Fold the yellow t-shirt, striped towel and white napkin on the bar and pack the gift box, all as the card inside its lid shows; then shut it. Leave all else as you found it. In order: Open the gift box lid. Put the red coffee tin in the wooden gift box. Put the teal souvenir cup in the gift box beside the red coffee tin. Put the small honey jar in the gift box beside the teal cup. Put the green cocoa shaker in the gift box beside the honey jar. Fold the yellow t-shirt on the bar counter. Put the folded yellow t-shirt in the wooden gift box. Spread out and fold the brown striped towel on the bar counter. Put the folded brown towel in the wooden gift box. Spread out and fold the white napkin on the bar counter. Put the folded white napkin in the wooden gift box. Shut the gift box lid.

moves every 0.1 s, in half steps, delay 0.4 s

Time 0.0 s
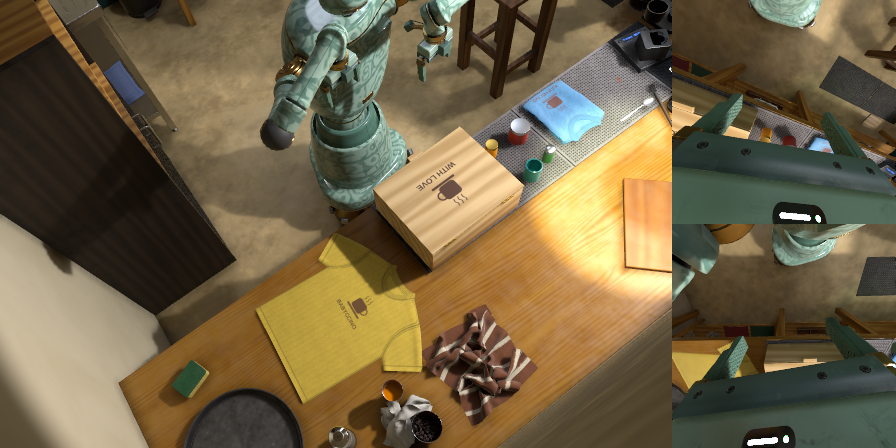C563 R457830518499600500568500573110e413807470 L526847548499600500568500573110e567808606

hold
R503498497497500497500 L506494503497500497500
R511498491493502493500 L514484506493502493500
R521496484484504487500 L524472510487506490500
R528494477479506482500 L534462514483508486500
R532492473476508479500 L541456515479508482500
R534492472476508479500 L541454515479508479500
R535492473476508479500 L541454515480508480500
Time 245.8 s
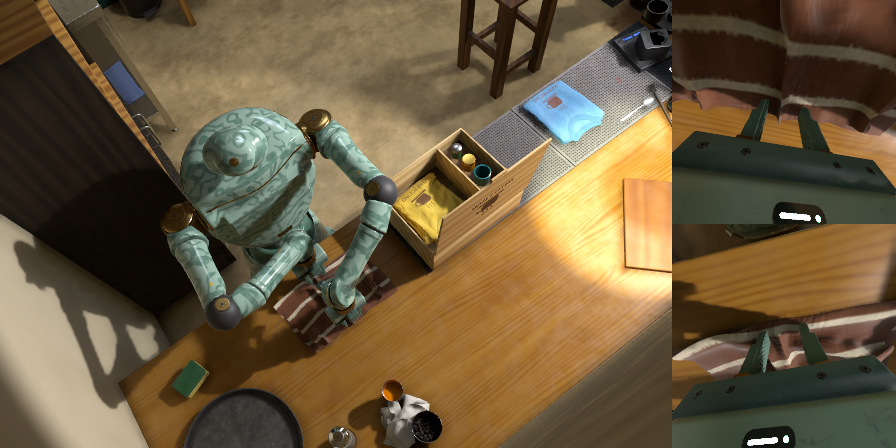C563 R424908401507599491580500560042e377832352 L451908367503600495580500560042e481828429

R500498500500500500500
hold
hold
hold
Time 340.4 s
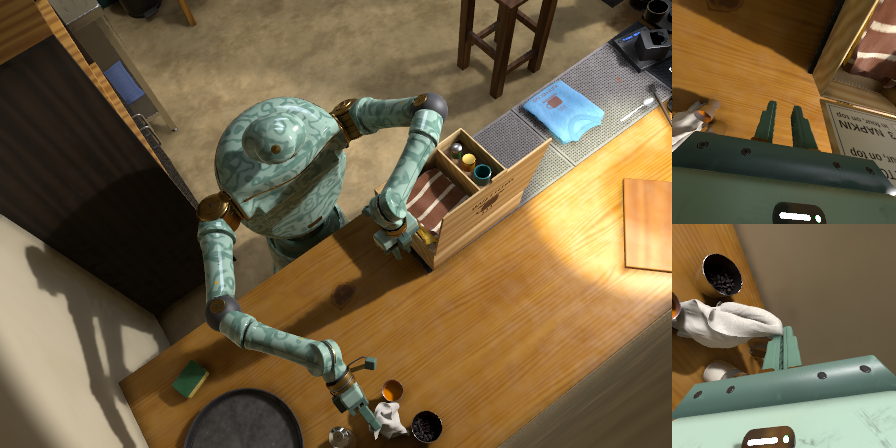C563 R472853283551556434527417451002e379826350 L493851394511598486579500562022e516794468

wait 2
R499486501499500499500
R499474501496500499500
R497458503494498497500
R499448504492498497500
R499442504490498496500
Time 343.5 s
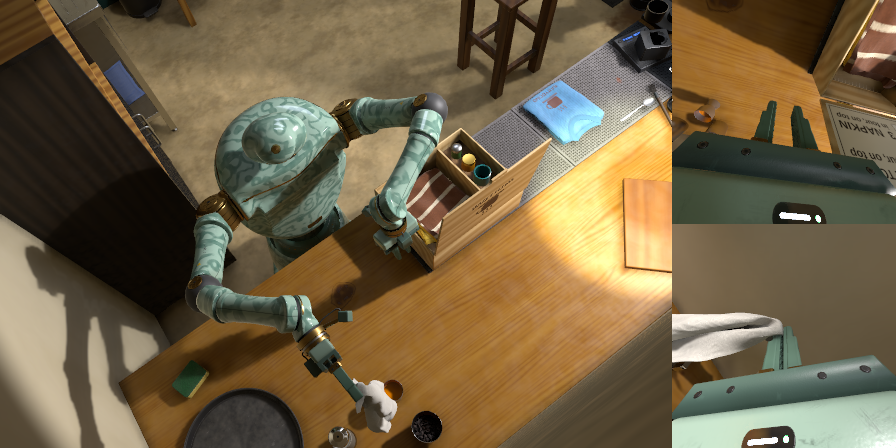C563 R469786289560519423511402484002e374805356 L493851394511598486579500562022e516794468

hold
hold
hold
hold
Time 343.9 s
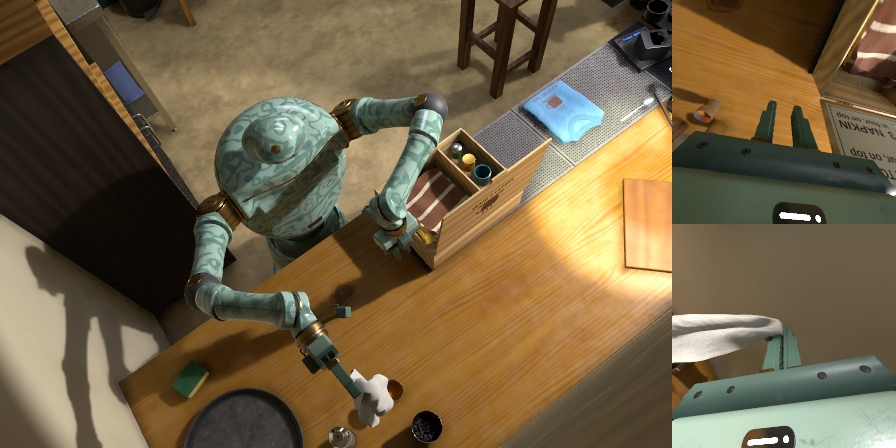C563 R469783290560517422511402486002e374804356 L493851394511598486579500562022e516794468

hold
hold
hold
hold
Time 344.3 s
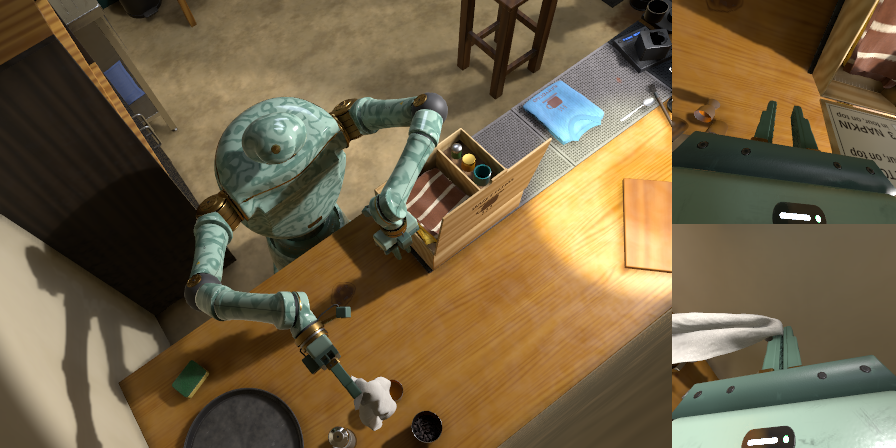C563 R469783290560517422511402486002e374804356 L493851394511598486579500562022e516794468

hold
hold
hold
hold
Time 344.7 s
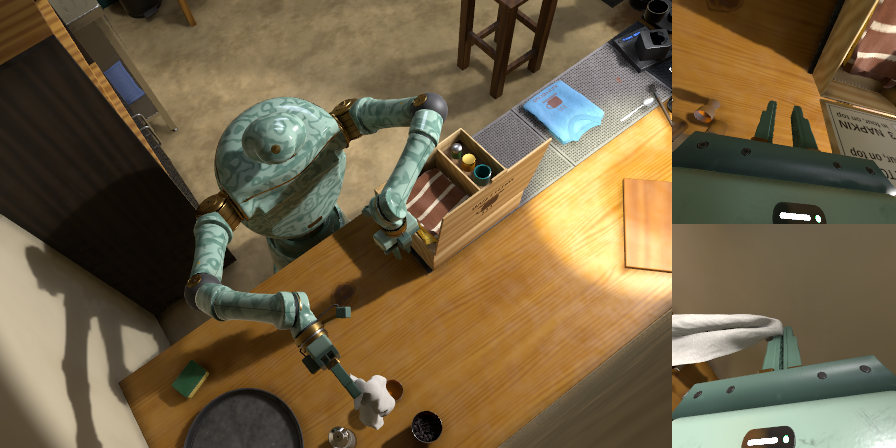C563 R469783290560517422511402486002e374804356 L493851394511598486579500562022e516794468

hold
hold
hold
hold
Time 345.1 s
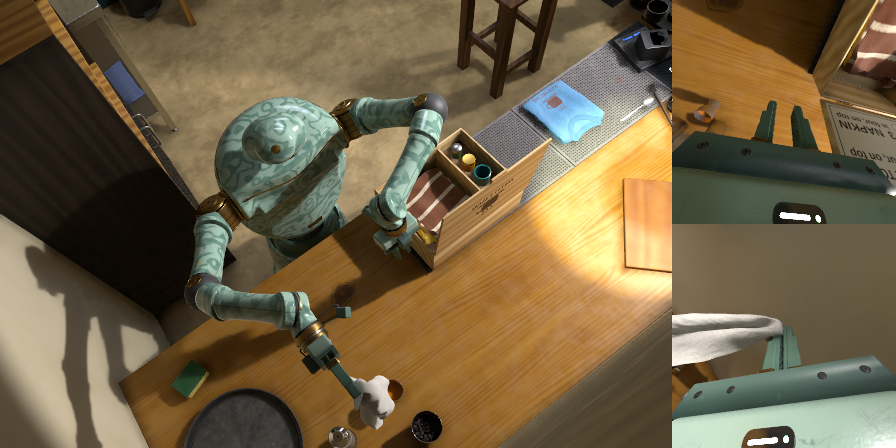C563 R469783290560517422511402486002e374804356 L493851394511598486579500562022e516794468

hold
hold
hold
hold
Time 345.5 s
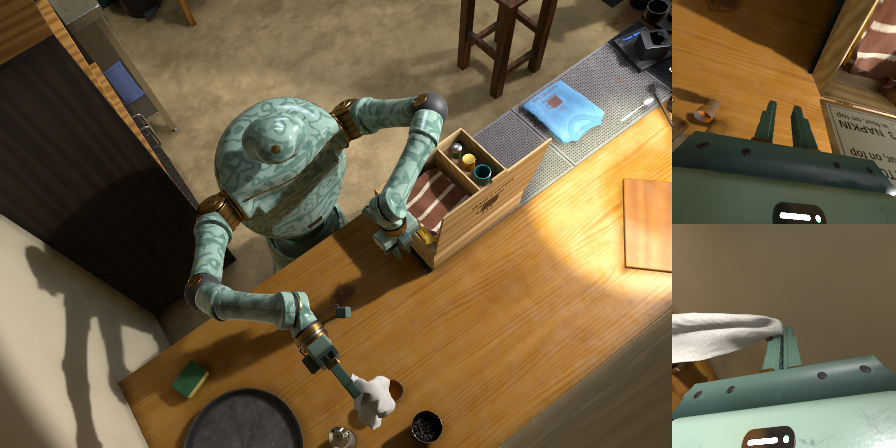C563 R469783290560517422511402486002e374804356 L493851394511598486579500562022e516794468

hold
hold
hold
hold
hold
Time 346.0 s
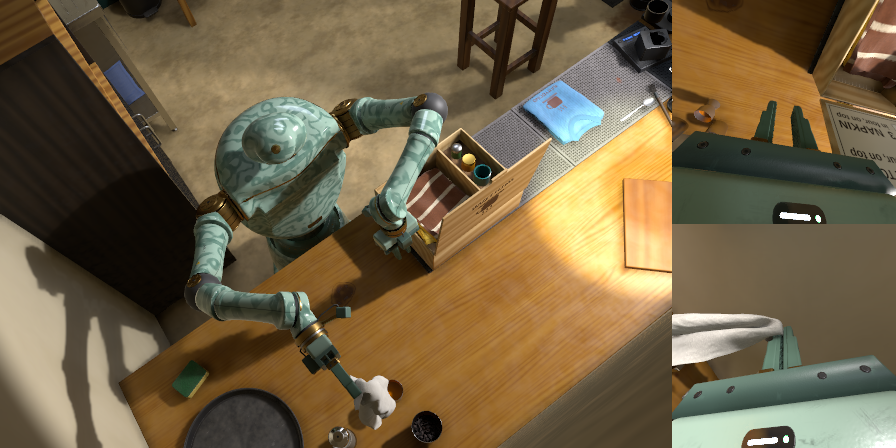C563 R469783290560517422511402486002e374804356 L493851394511598486579500562022e516794468

hold
R493500513504500501500
R485500527509500506500
R476500544511500508500
R471500555514500511500
R466502560516500513500
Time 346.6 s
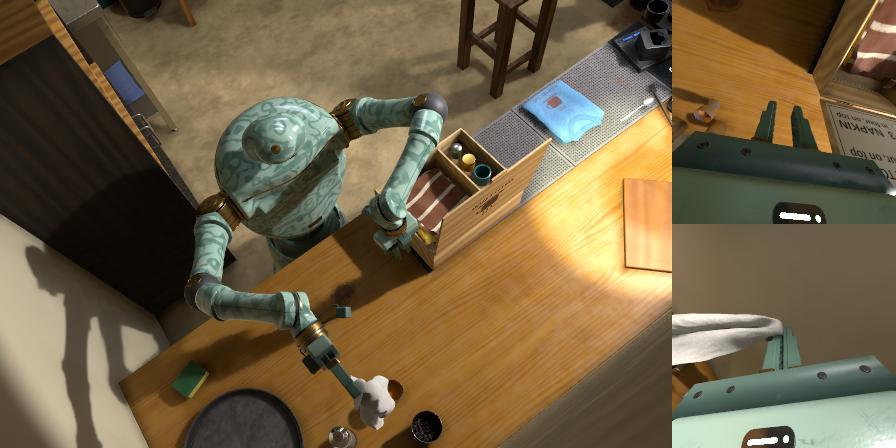C563 R469783290560517422511402486002e374804356 L493851394511598486579500562022e516794468

R466506560516500513500
R473514555516500513500
R482524555517500514500
R490536552517500514500
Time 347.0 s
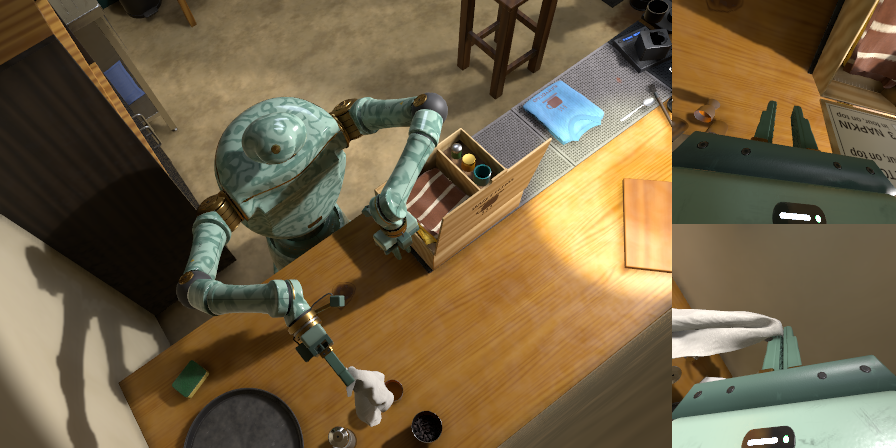C563 R465784297559526424516403479002e369800358 L493851394511598486579500561022e516794468

R495546551518500513500
R496550550518500513500
R495550551518498513500e496488507
R496548550517498514500e499488507
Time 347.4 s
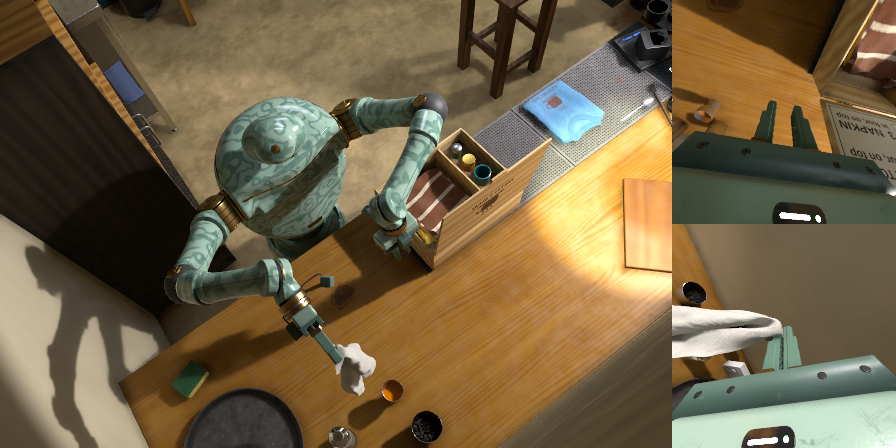C563 R459787309556540427524408468002e363796360 L493851394511598486579500562022e516794468

R495546548517500514500
R497540542514500511500
R497528531511500508500
R499514516
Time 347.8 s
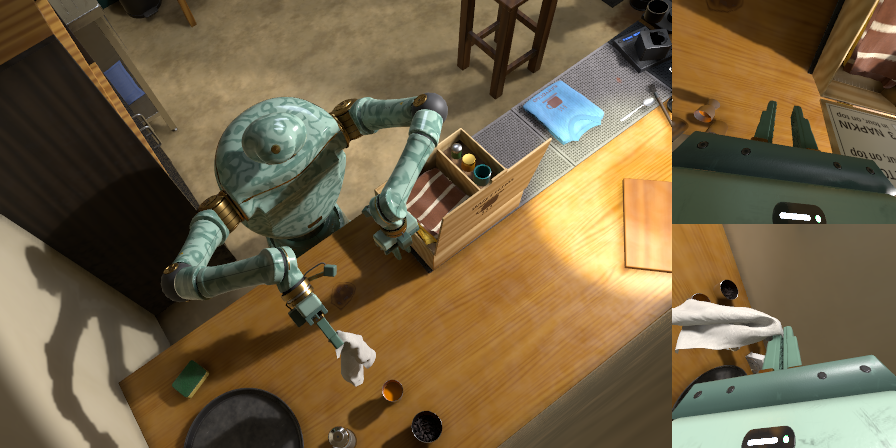C563 R458797319552553433532415458002e362795361 L493851394511598486579500562022e516794468

hold
hold
hold
hold
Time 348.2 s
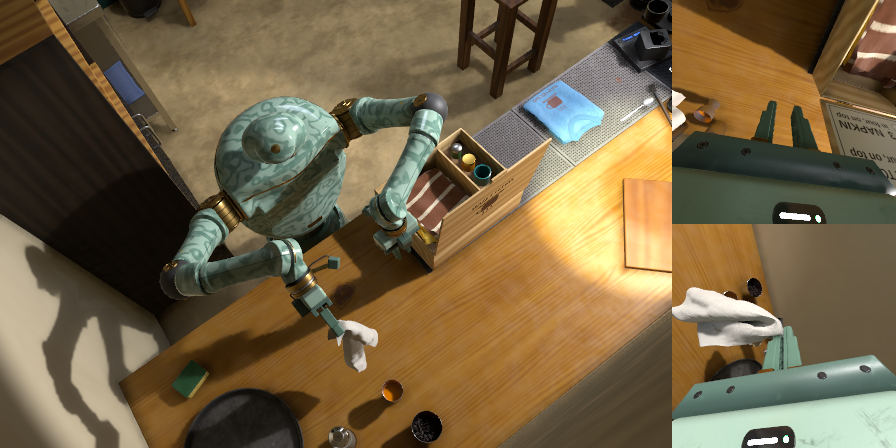C563 R457805328547563439539423450002e362794362 L493851394511598486579500562022e516793468

hold
R499498501
hold
hold
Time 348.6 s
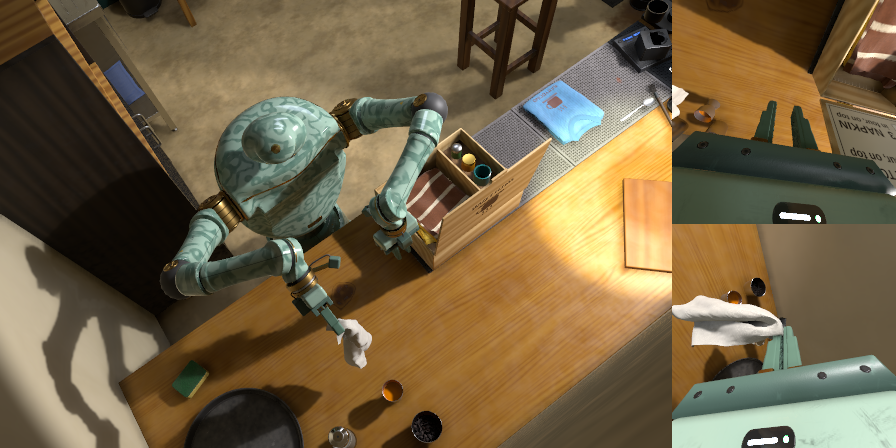C563 R457806328547564439539423449002e362794362 L493851394511598486579500562022e516793468

hold
hold
hold
hold
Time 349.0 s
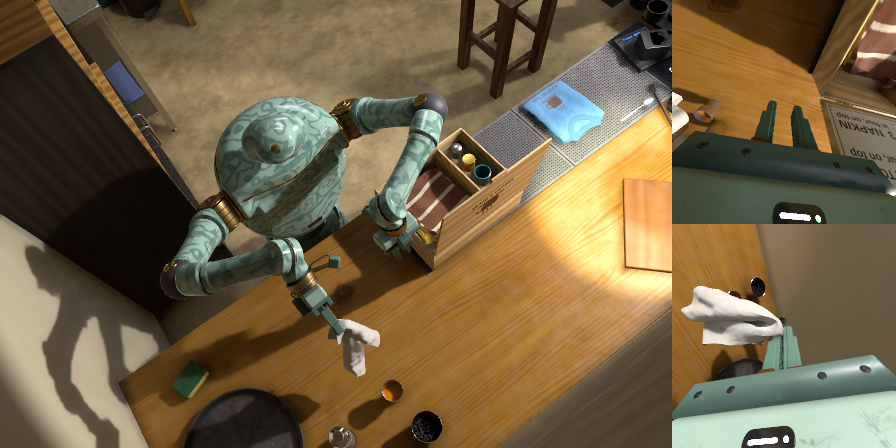C563 R457806328547564439539423449002e362794362 L493851394511598486579500562022e516793468

hold
hold
hold
hold
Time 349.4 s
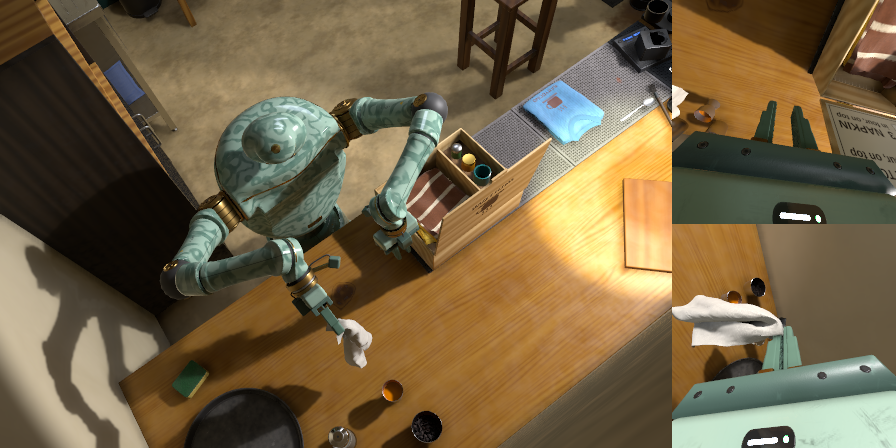C563 R457806328547564439539423449002e362794362 L493851394511598486579500562022e516793468

hold
hold
hold
hold
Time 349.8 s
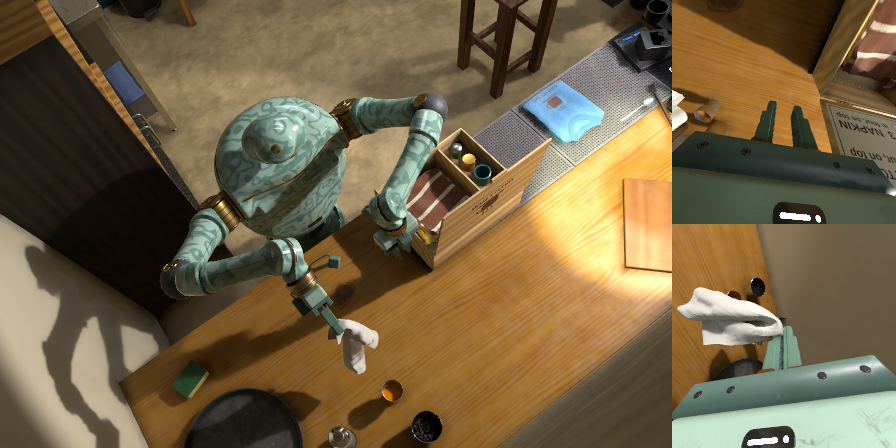C563 R457806328547564439539423449002e362794362 L493851394511598486579500562022e516793468

hold
hold
hold
hold
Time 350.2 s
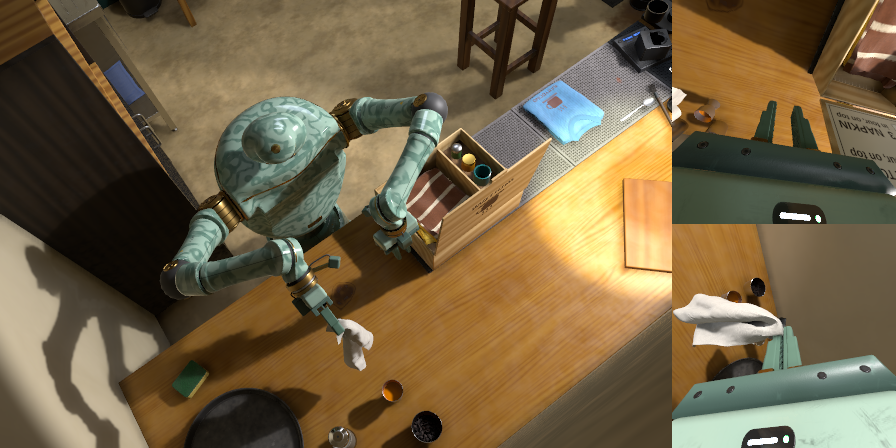C563 R457806328547564439539423449002e362794362 L493851394511598486579500562022e516793468

hold
hold
hold
hold
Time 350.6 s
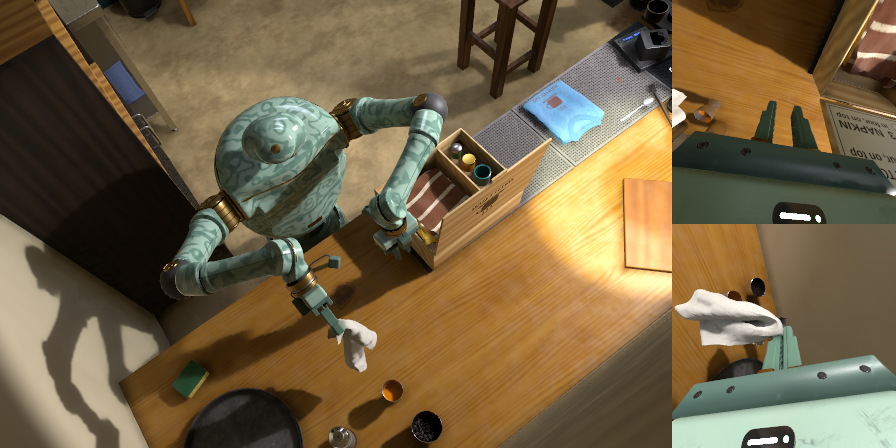C563 R457806328547564439539423449002e362794362 L493851394511598486579500562022e516793468

hold
hold
R497496497506506494500 L494496500493490504503
R494494494511514489500 L487492499487476510506
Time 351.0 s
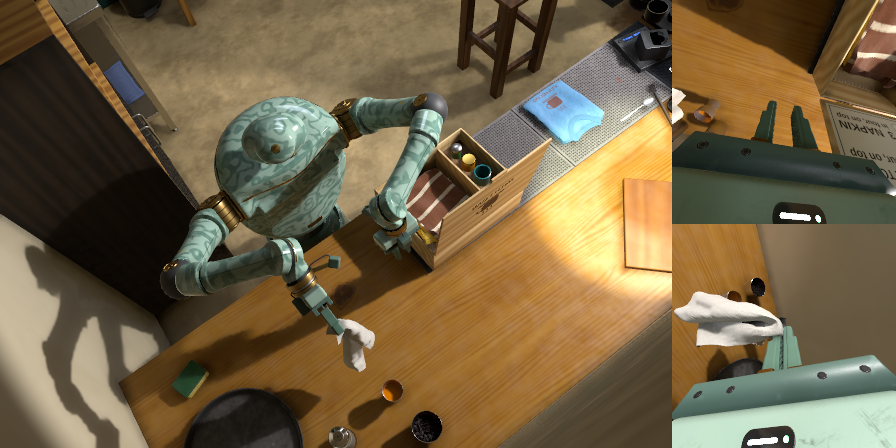C563 R457806328547564439539423449002e362794362 L493851394511598486579500562022e516793468

R493490493517522483500 L482490496480462514500
R491486489521526479500 L477488494475452517504
R491486489523530477500 L475484494472448520500
R490486487524530476500 L476484493470446521504
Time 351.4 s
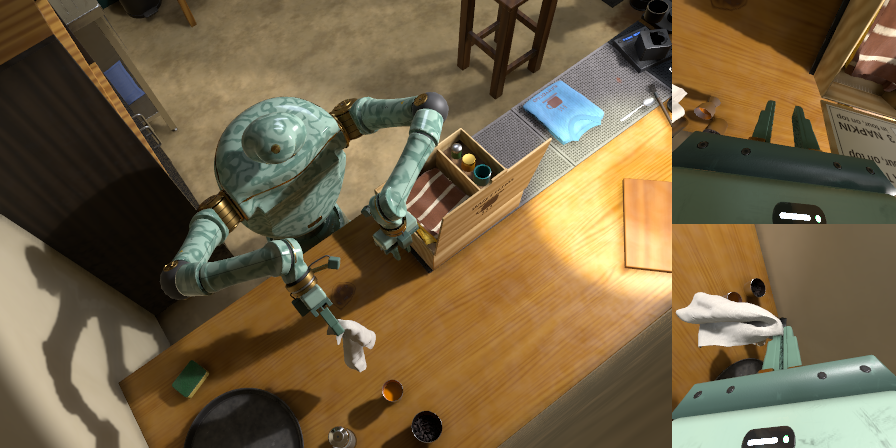C563 R457805328547565440536424446002e362794361 L493850394510598484576503565028e516794468

R489486489524530476500 L476484493470446521500
R490486487523530474500 L476484493470446521503
R490486487523532474500 L477482494470446521500
R491486489523530477500 L479484493472448523504
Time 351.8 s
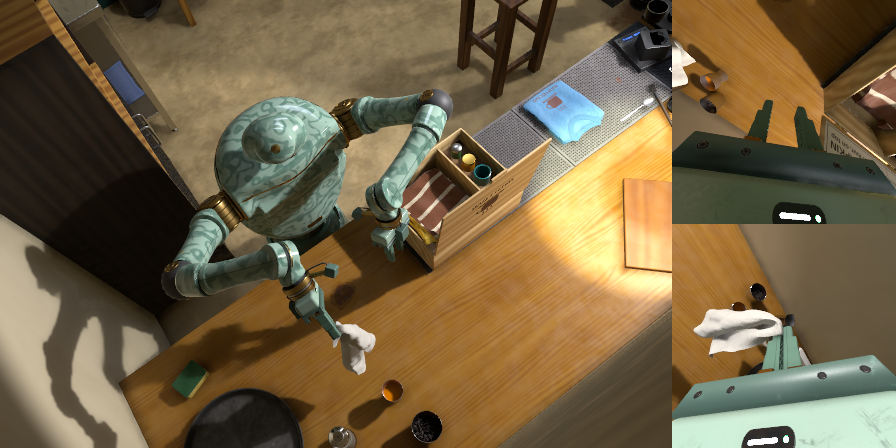C563 R455803325545567441513430430002e363794361 L488848392506595469548525584036e520796472

R493488490521528479500 L479488487476454533500
R491490492520528480500 L479494485480460543503
R493492493518526482500 L482498479483466551500
R493492493517524483500 L482500476485468555503
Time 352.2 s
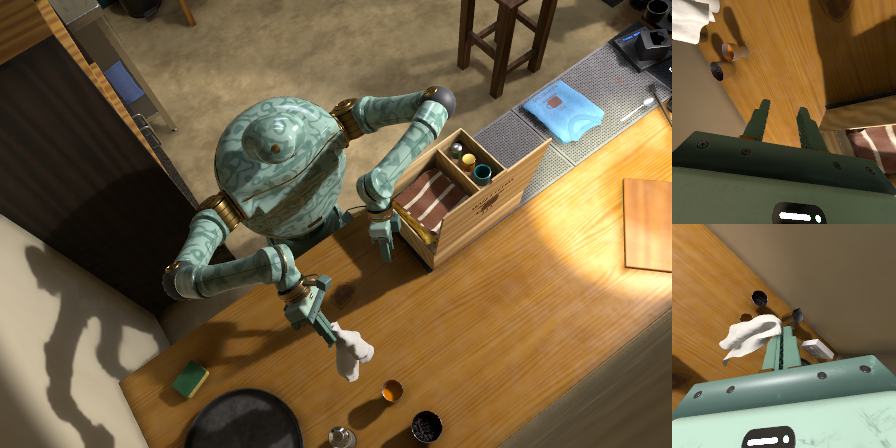C563 R453800322544569443484443419002e363794361 L484844391508587452508547588043e522797475

R493494493517524483500 L482498476485470555500
R491494494517526483500 L480498475485470555503
R493492496517526483500 L482496473485470555500
R493492496515524482500 L483496475485472555503e520554503
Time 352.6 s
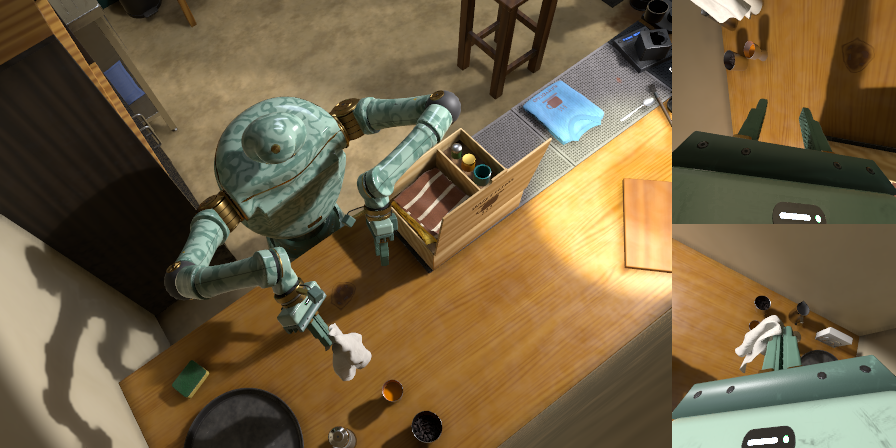C563 R452799321543571444461459418002e365794361 L479843387497581441468555577049e525802475

R493492493515524482500 L483496475485472555500e517552503
R491494492517524483500 L483496475483470557504e514554500
R491492494517526483500 L484494473483470557500
R493494496515524484500 L487496476485472555500
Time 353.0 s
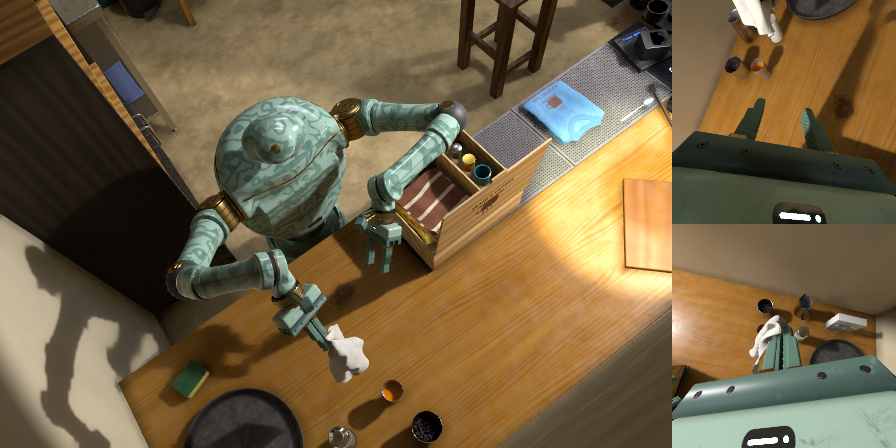C563 R451797319542572445442475422002e366794361 L476843381481569430433543560055e530814475

R496492496513520487500 L491496480489478545500
R497494497510514490500 L491496486492484534500
R497496500506508494500 L494496494496490518500
L496498499497496506500
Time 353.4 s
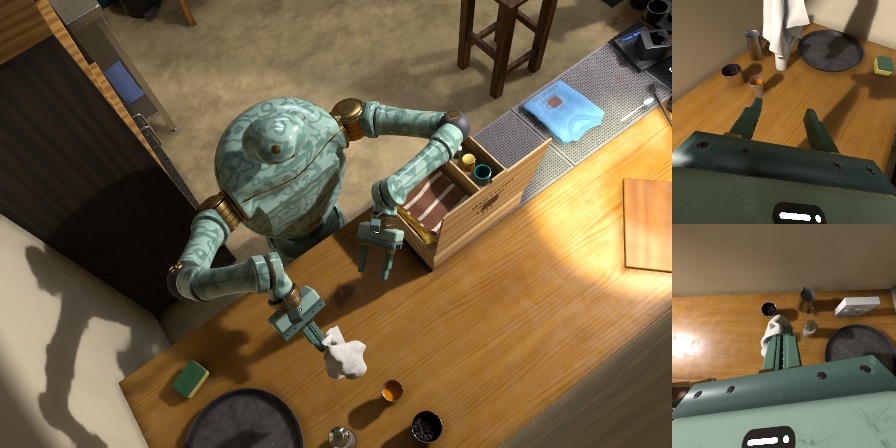C563 R449796317541574446427492432002e366795361 L473842375473551418410517540059e533825475

hold
hold
hold
hold
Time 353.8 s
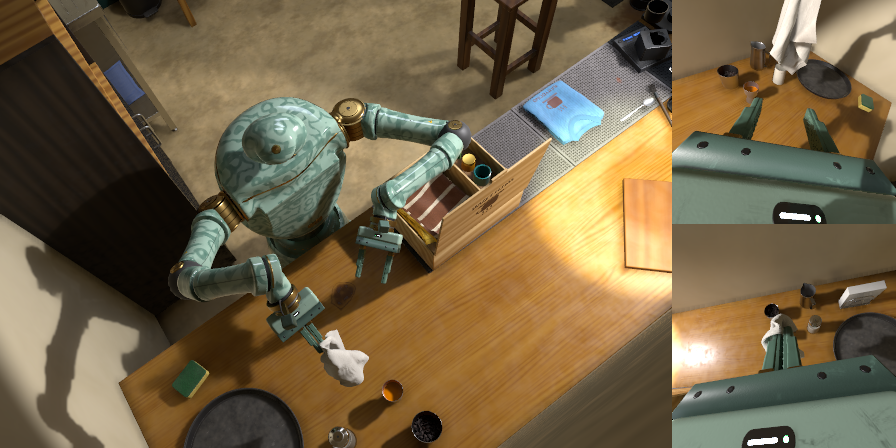C563 R449796317541575447421500439002e367794361 L472842373473541413405500530059e534833473

hold
hold
hold
hold
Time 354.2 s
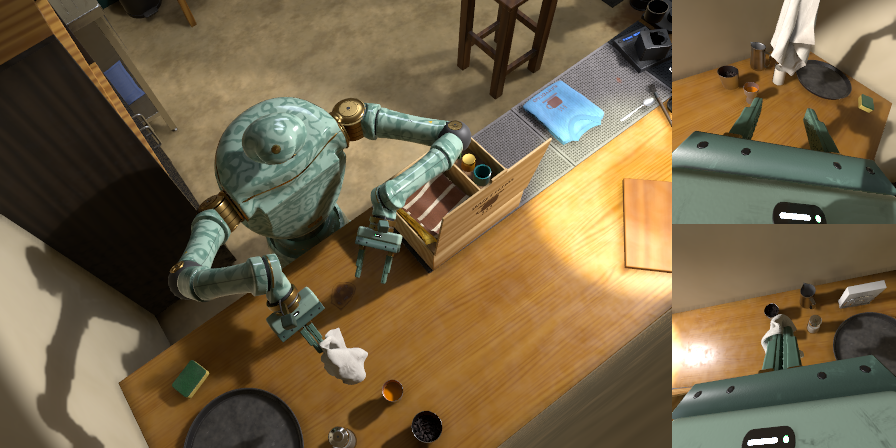C563 R449796317541575447421500439002e367794361 L472842373473541413405500530059e534834473

hold
hold
hold
hold
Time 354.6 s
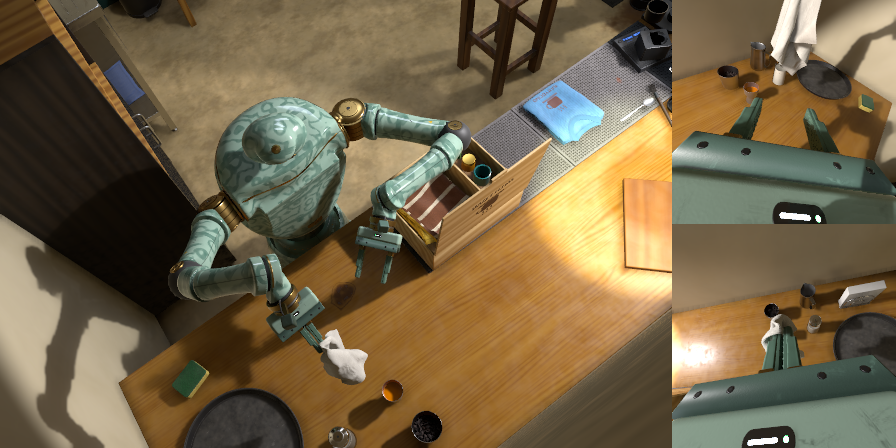C563 R449796317541575447421500439002e367794361 L472842373473541413405500530059e534834473

hold
hold
hold
hold
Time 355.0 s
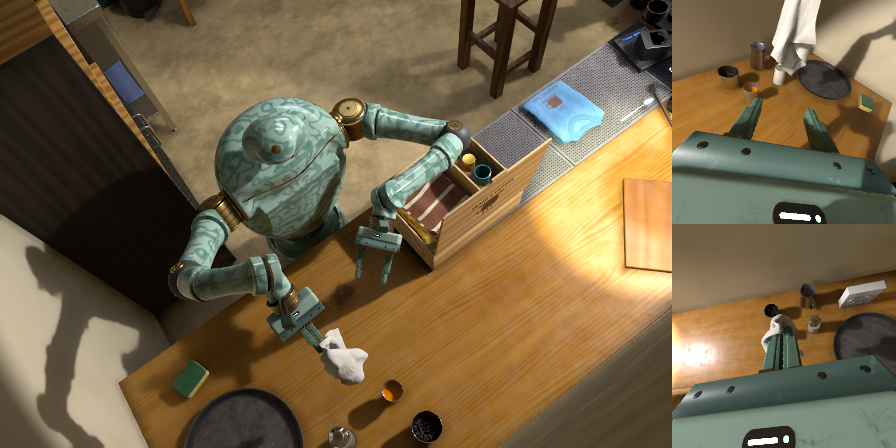C563 R449796317541575447421500439002e367794361 L472842373473541413405500530059e534834473

hold
hold
hold
hold
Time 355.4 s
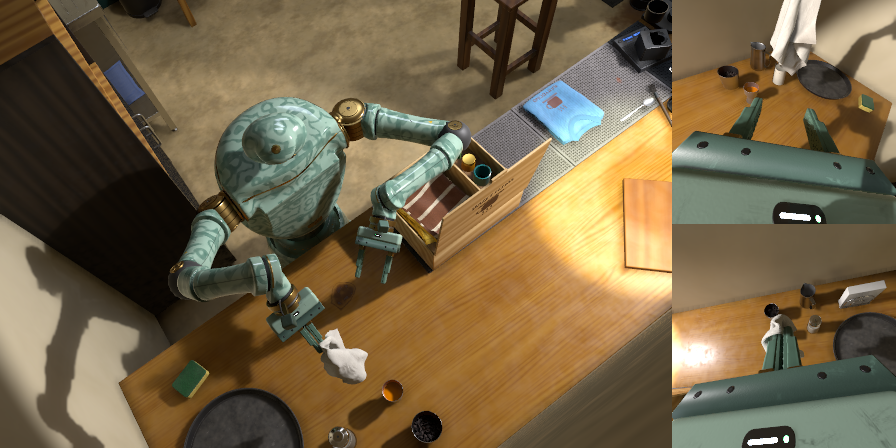C563 R449796317541575447421500439002e367794361 L472842373473541413405500530059e534834473

hold
hold
hold
hold
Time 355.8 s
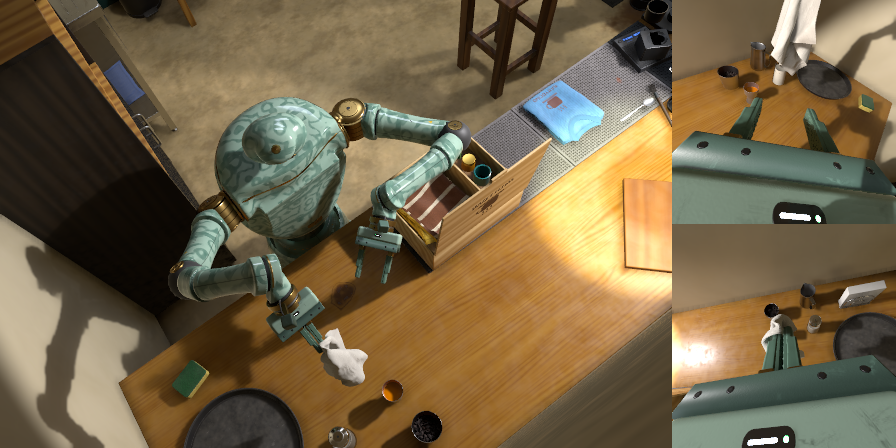C563 R449796317541575447421500439002e367794361 L472842373473541413405500530059e534834473

hold
hold
hold
hold
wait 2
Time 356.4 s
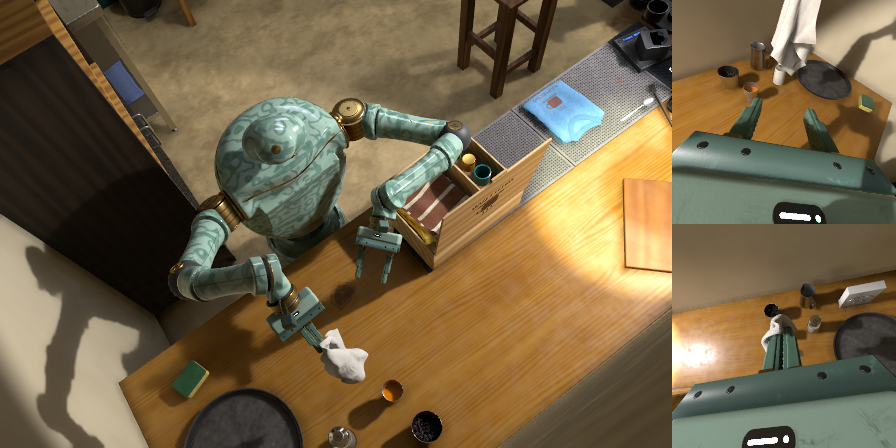C563 R449796317541575447421500439002e367794361 L472842373473541413405500530059e534834473

R497506514 L503496511503500500500
R497514531501500501500 L507494521504500499496
R496524550 L510488535508500497500
R496530561504500501500 L513486544510500496496
R496534566506500503500 L514484548510500496500
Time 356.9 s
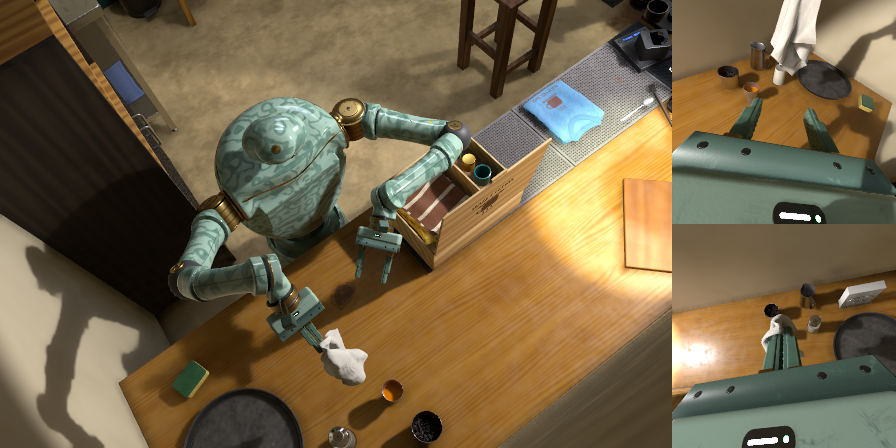C563 R449796317541575447421500439002e367794361 L472842373473541413405500530059e534834473

R496534566506500503500 L514484548511500497497
R496534569504500504500 L514484548511500497500
R495534568504500504500 L513486547511500497497
R496534566504500504500 L513488544510500496500e502476535
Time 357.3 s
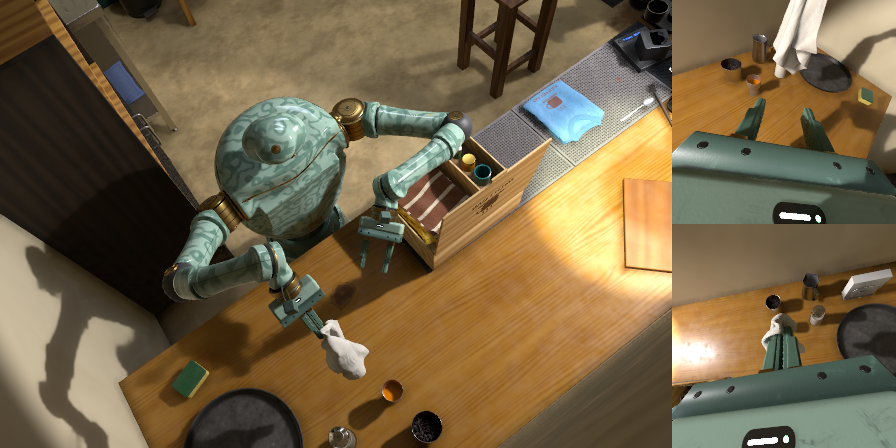C563 R448801327540576448421500439002e363796360 L474840380474546415405500530051e535830478

R496538564506500503500 L511488537510500496500
R497542562506500503500 L509490525508500497500
R496546561507500504500 L506494517
R497546559506500506500 L506494514504500499500
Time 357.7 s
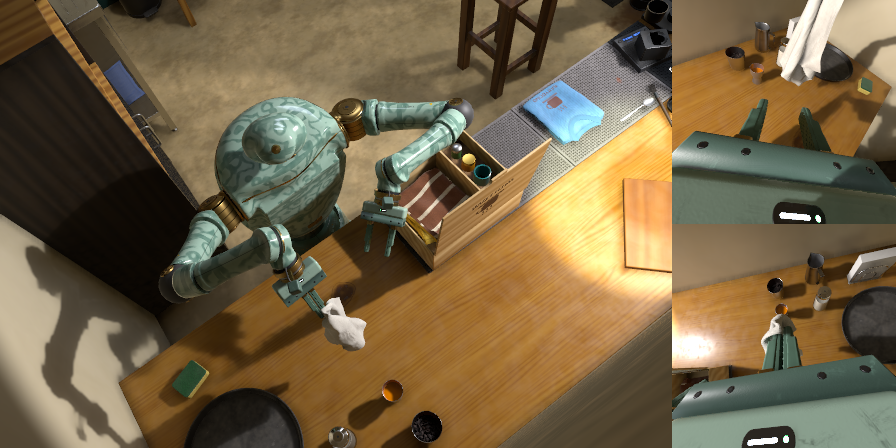C563 R447809341538578450421500439002e360796360 L477837390475553419404500530044e536826486

R497546559504500504500 L506494514504500499497
R497544559506500503500 L503492514504500499500
R496546561507500504500 L503494514
R496546561507500504500 L504494513504500499500
